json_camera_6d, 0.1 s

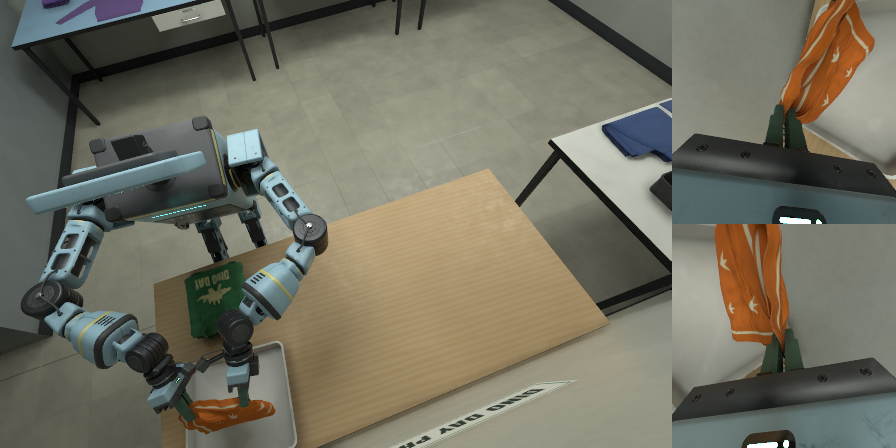R -382 500 813, 40 88 25, 3 26 -97, 5. L -236 453 795, 4 97 23, -18 -22 96, 4. Base. Camera 1131, -7 -49 -87
{"right": {"position": [-0.382, 0.500, 0.813], "rotation": [0.917, -0.391, -0.079, 0.027, 0.259, -0.966], "gripper": 0.005}, "left": {"position": [-0.236, 0.453, 0.795], "rotation": [-0.982, 0.081, -0.168, -0.182, -0.217, 0.959], "gripper": 0.004}, "base": [0.000, 0.000, 0.000]}

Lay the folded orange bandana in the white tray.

{"right": {"position": [-0.374, 0.529, 0.807], "rotation": [0.914, -0.399, -0.070, 0.013, 0.201, -0.980], "gripper": 0.000}, "left": {"position": [-0.228, 0.482, 0.790], "rotation": [-0.984, 0.075, -0.160, -0.171, -0.167, 0.971], "gripper": 0.000}, "base": [0.000, 0.000, 0.000]}
